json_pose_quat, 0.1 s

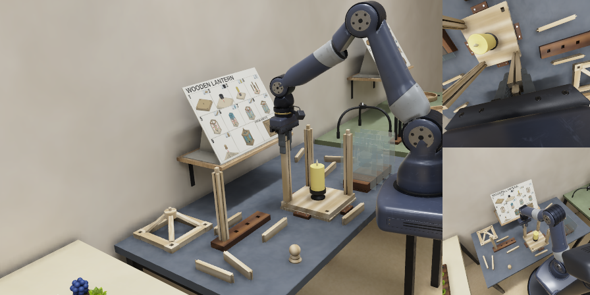R 506 -34 950, 1 0 -100, 21 98 0, 24. Base. Camera -58 1351 1462, 49 -82 -31, -87 -48 -9
{"arm": {"position": [0.506, -0.034, 0.950], "rotation": [0.004, 0.107, 0.994, -0.001], "gripper": 0.024}, "base": [0.000, 0.000, 0.000]}

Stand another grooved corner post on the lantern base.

{"arm": {"position": [0.507, -0.034, 0.945], "rotation": [0.004, 0.107, 0.994, 0.000], "gripper": 0.000}}
